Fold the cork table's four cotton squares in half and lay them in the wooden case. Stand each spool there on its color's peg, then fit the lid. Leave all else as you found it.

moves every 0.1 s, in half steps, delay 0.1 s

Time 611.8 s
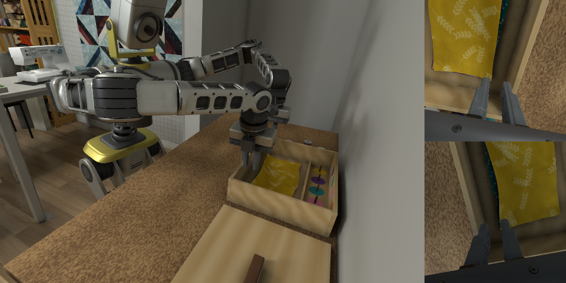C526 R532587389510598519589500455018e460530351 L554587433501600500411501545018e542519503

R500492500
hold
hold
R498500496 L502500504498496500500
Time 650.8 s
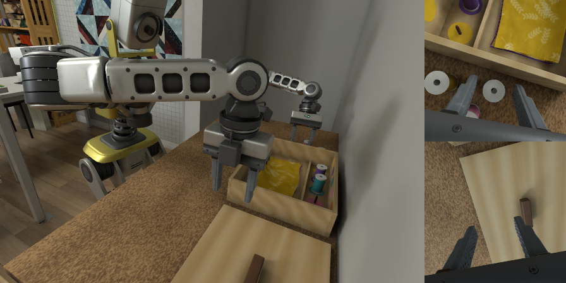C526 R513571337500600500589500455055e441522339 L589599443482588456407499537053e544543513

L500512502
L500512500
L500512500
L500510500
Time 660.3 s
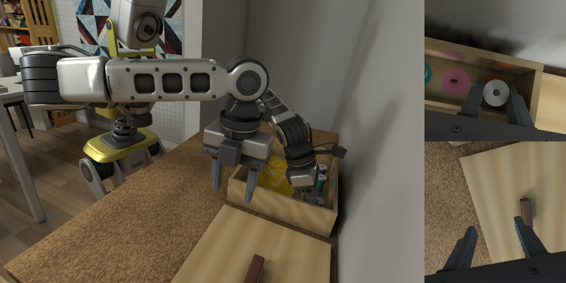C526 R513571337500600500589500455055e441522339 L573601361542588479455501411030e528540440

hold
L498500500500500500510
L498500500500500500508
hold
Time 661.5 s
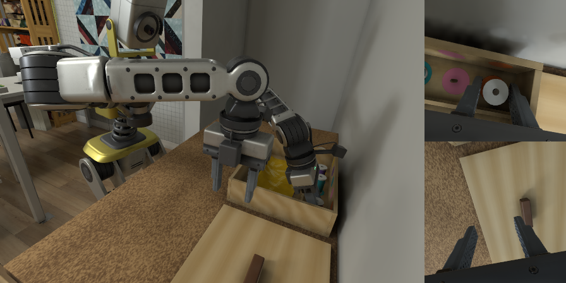C526 R513571337500600500589500455055e441522339 L573601361542588479455501411038e528539440

L498476502
L498474502
L498474502498500500503
L498472502
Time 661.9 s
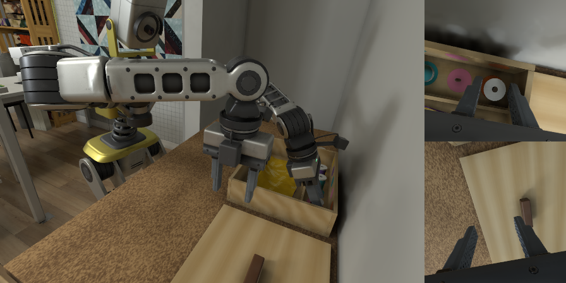C526 R513571337500600500589500455055e441522339 L573595362542588479455500411041e529537441

L498470504500500500506
L493466511e506470515
L492466519500500500506e511462523
L495474528
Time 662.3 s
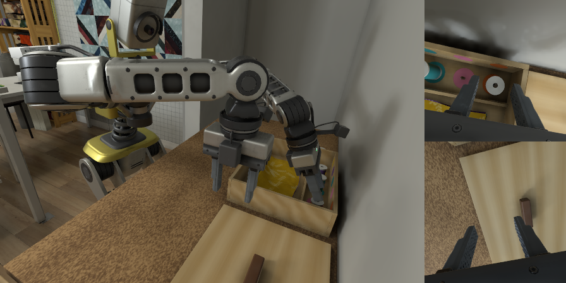C526 R513571337500600500589500455055e441522339 L572588363542588479455500411054e530532444

L497484530
L500492532
L504496535
L507498541
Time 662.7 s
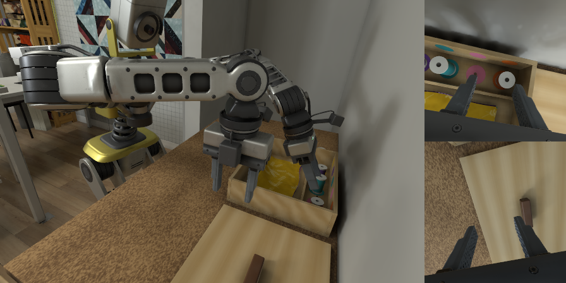C526 R513571337500600500589500455055e441522339 L571585370542588479455500411053e534526451

L513496546
L516498552
L520500557
L521498559e516486554
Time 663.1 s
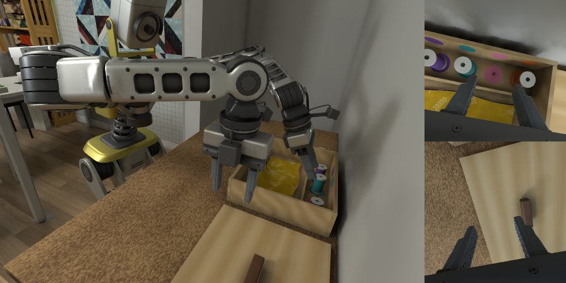C526 R513571337500600500589500455055e441522339 L574585380542588478455500411053e538523461

L523498559e514486554
L525500561e514492556
L527500563
L525500561
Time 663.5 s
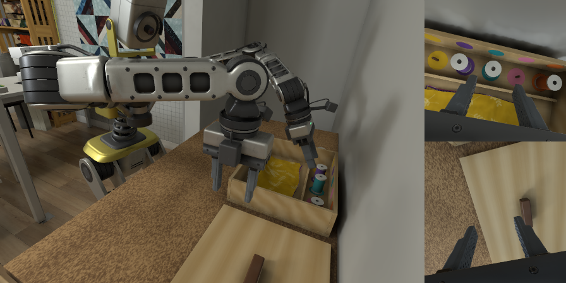C526 R513571337500600500589500455055e441522339 L579584394542588478455500411053e542521473

L525498559
L523500559
L521502559
L521502559e500498550
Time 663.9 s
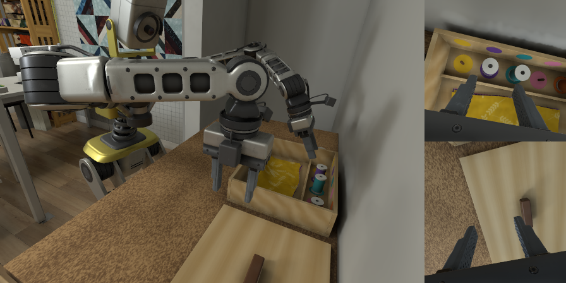C526 R513571337500600500589500455055e441522339 L584584407542588478455500411053e544522486

L521500561
L521500563
L523502565
L525502567
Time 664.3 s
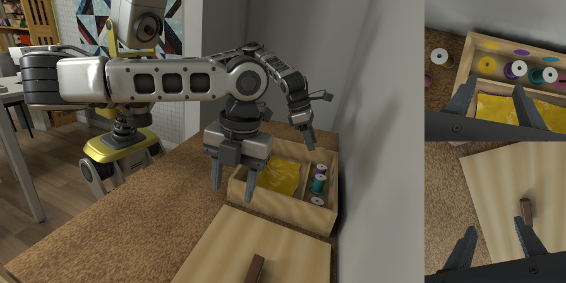C526 R513571337500600500589500455055e441522339 L589584420542588478455500411053e544522498

L525504565
L523504563e490506549
L519504559
L518502554
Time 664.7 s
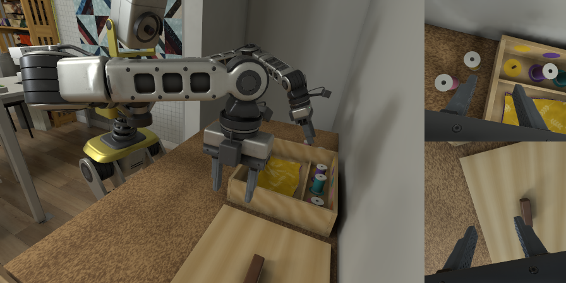C526 R513571337500600500589500455055e441522339 L594585434542588478455500411053e542524510

L518504550
L517504542
L514504538
L512506532
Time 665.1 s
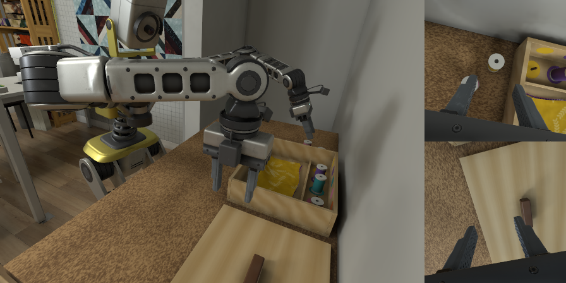C526 R513571337500600500589500455055e441522339 L598586444542588478455500411053e540527518

L511506527
L510504521
L508504519
L506506515
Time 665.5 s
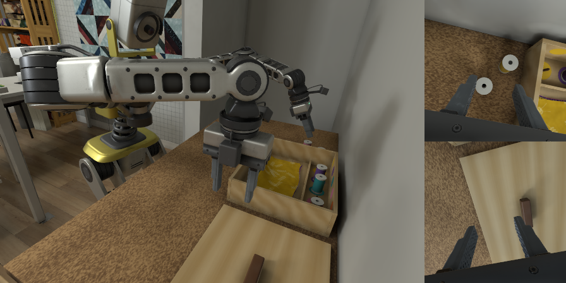C526 R513571337500600500589500455055e441522339 L600587450542588479455500411053e539529522

L505508511
L503514506
L503520506
L503522506
